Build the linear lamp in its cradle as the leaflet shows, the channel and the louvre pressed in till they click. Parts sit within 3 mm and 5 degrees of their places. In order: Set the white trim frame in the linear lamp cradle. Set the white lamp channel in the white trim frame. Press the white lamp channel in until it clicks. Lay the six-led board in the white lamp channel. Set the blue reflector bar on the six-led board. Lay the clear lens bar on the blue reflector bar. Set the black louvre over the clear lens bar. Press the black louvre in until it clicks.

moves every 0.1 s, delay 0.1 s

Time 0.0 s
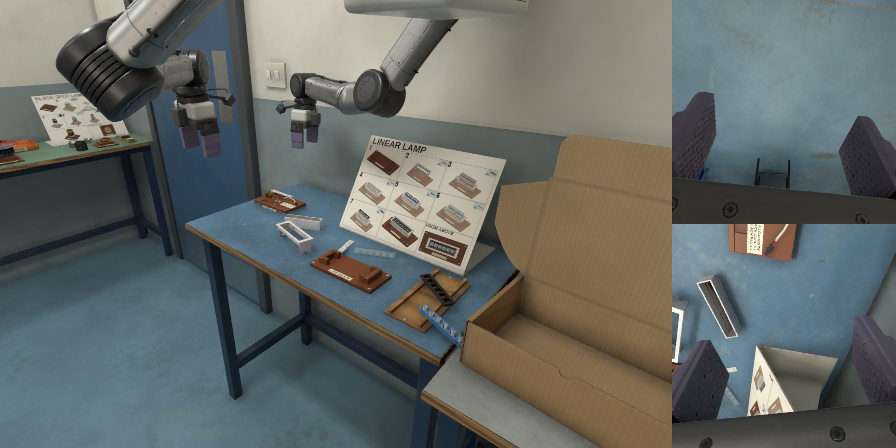C525 R472582563495600498538504593094e525535500 L418564475500600504570503429094e422515392

hold
B500500502
B502500507
B504500513
B506500520
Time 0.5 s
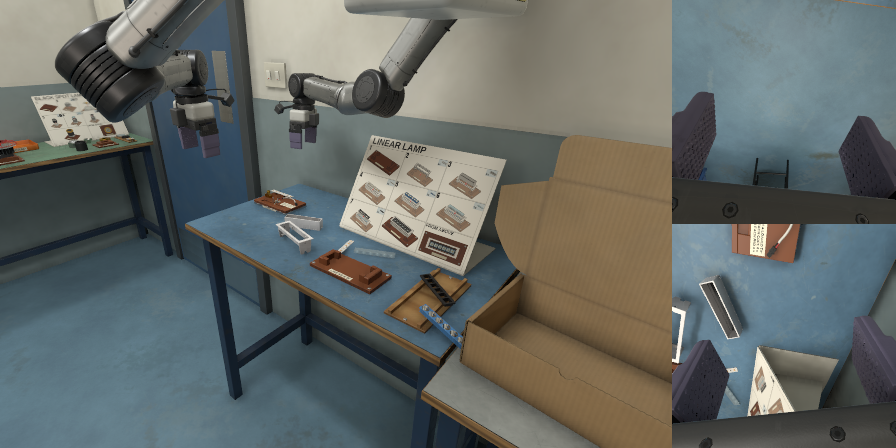C525 R470582562496600498536504593094e524535500 L418564474500600504571503430094e422515391

B507500527
B509500533
B511499539
B513498545
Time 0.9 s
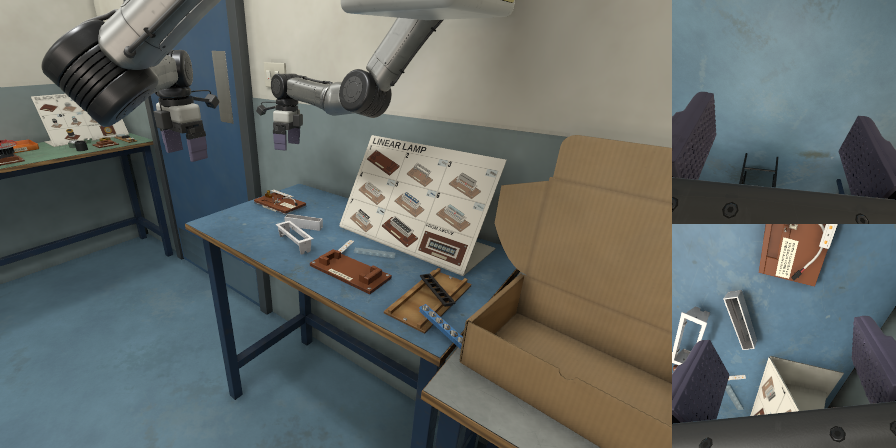C525 R456582558496600498528504596094e516535500 L411564465500600504577503436094e423515384

B515498550
B517498556
B519497561
B521495565
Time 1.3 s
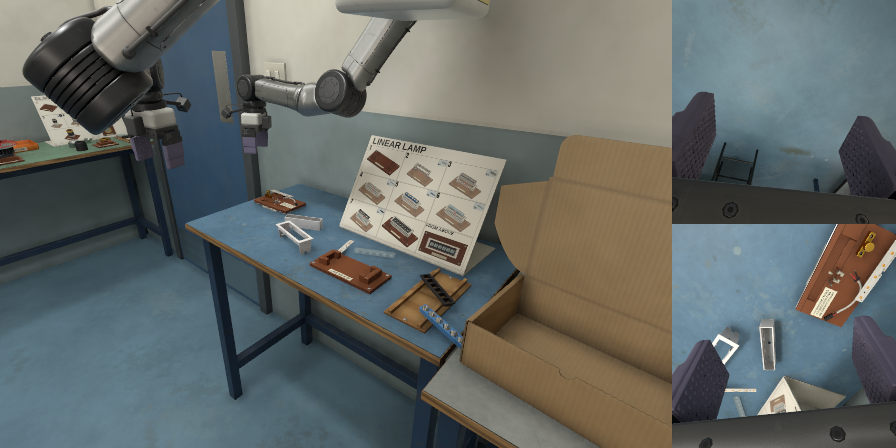C525 R435582549496600497515503599094e501535500 L403564451499600504585503447094e426515371

B523493569
B524491573
B525490576
B525488578
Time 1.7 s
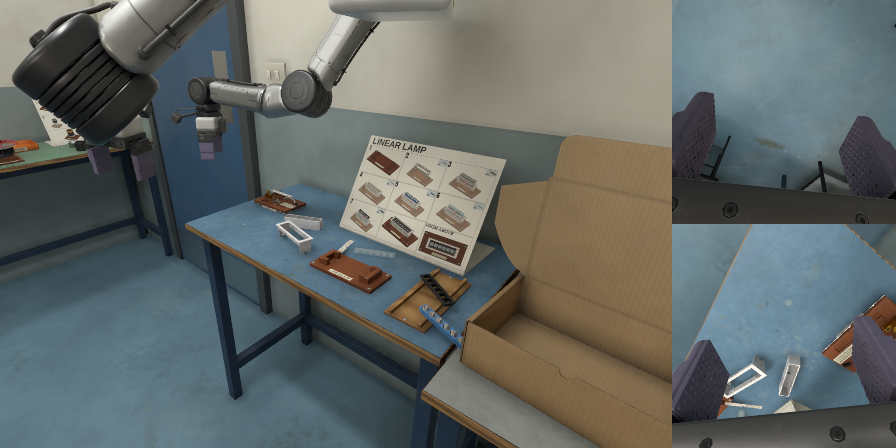C525 R401582530497600496491503600094e480535499 L394564428498600504595503469094e435515357

B525486580
B526484582
B525482583
B524480583
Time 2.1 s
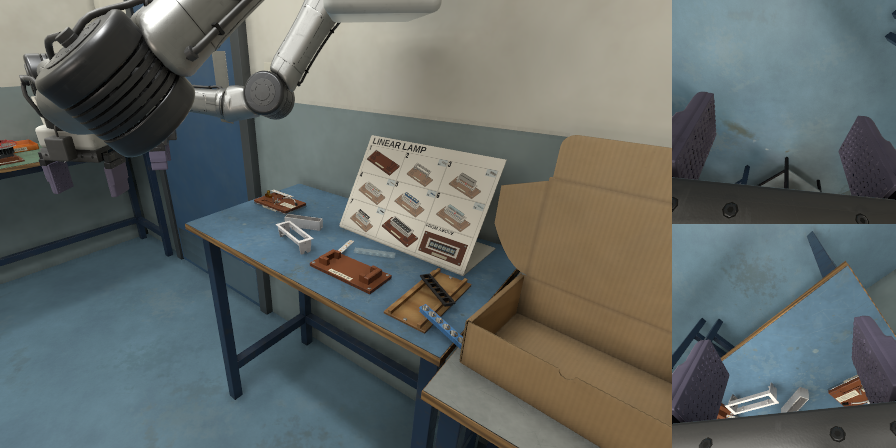C525 R374582505498600496466504594094e458535494 L392564404497600503600503494094e448515345

B523478584
B521477583
B519477582
B517477580
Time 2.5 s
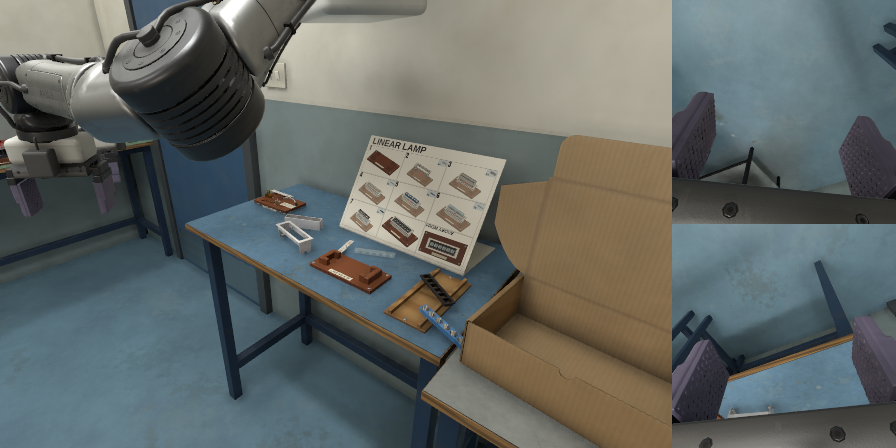C525 R354582477499600495444503583094e438535487 L398564384497600502598503519094e467515340

B515476578
B512476575
B510478572
B509479568
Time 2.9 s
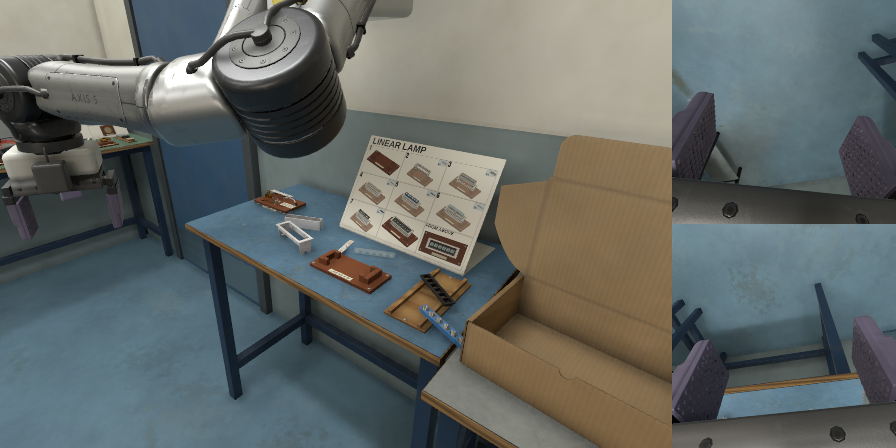C525 R346582449500600495426503567094e425535478 L410564369496600501591503542094e487515343

B507480565
B505482560
B504484555
B502485550
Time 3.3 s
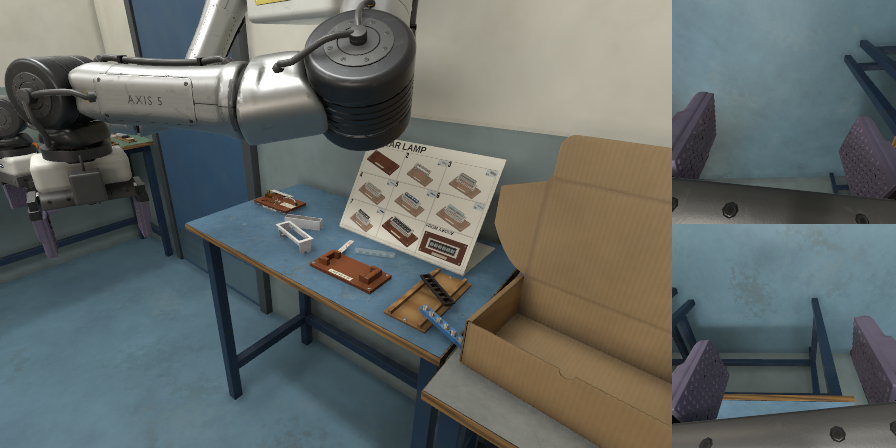C525 R346582426501600495414503551094e417535469 L424564360496600501581503558094e505515349

B501487544
B502489538
B501491532
B500493526
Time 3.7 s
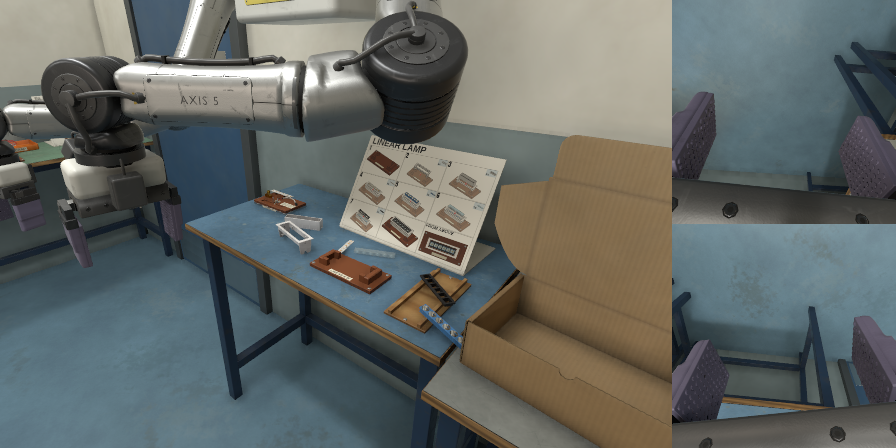C525 R349582411502600496408503540094e414535463 L435564355496600500573503568094e518515356

B500495519
B500497513
hold
hold
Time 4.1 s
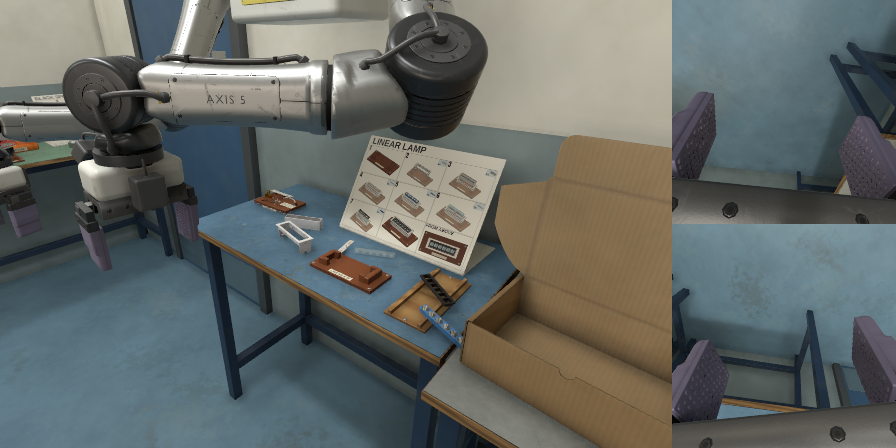C525 R351582406502600496406503535094e413535460 L441564354496600500569503572094e524515360

hold
hold
hold
R513498509496495499500 L511501514503500503500
R527497518493490498500 L523502528506501505500
